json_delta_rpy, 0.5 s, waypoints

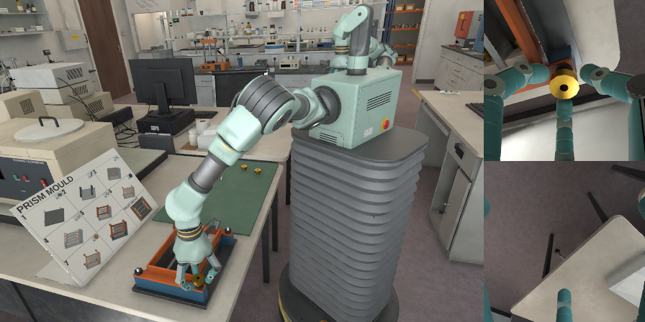R 284 -299 373, 0 0 -100, 72 70 0, 142, tips 0 -82 147, 71 41 147, -71 41 147. L -6 689 93, 1 0 -100, -71 -70 0, 36, tips 0 26 146, 22 -13 146, -23 -13 146. Base. Camera -517 907 692, 72 -54 -44, -62 -78 -6

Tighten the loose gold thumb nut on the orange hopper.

{"right": {"position": {"x": 0.2, "y": -0.5, "z": -0.2}, "rotation": {"roll": 0.1, "pitch": -0.1, "yaw": 0.0}}, "left": {"position": {"x": 0.1, "y": 0.1, "z": 0.8}, "rotation": {"roll": 0.0, "pitch": 0.0, "yaw": -0.2}, "grip": 0.17, "thumb": {"thumb_x": 0.0, "thumb_y": -7.3, "thumb_z": 0.0}, "index": {"index_x": -5.1, "index_y": 3.0, "index_z": 0.0}, "middle": {"middle_x": 3.8, "middle_y": 2.2, "middle_z": 0.4}}, "base": {"forward": 0.0, "left": -0.1, "turn_left": 0.0}}
